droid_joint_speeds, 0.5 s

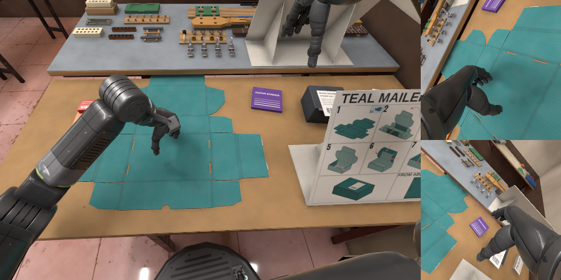R joints 84 59 -43 115 -109 103 -136, 465 -290 1085, 0 0 -100, 100 0 0, 96, tips 15 -12 123, 21 106 124, 4 106 125, -13 107 122, -28 104 102. L joints 53 18 -50 103 44 -94 18, 460 29 824, -17 16 -97, -74 64 23, 69, tips 15 -4 125, 21 -89 126, 4 -89 125, -12 -89 122, -28 -91 109. Torso joints 241. Base. Head -12 50. Camera 110 -18 1318, 55 -14 -82, -21 -98 2

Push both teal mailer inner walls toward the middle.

[0.00, 0.00, 0.00, 0.00, 0.00, 0.00, 0.00, 0.00, 0.000, 0.000, 0.000, 0.000, 0.000, 0.000, 0.000, 0.000, 0.000, 0.000, 0.000, 0.000, 0.000, 0.000, 0.000, -0.06, 0.00, -0.02, -0.04, -0.05, 0.08, -0.01, 0.28, 0.000, 0.000, 0.000, 0.000, 0.000, 0.000, 0.000, 0.000, 0.000, 0.000, 0.000, 0.000, 0.000, 0.000, 0.000, 0.000, 0.000, 0.000, 0.000, 0.00, 0.00]
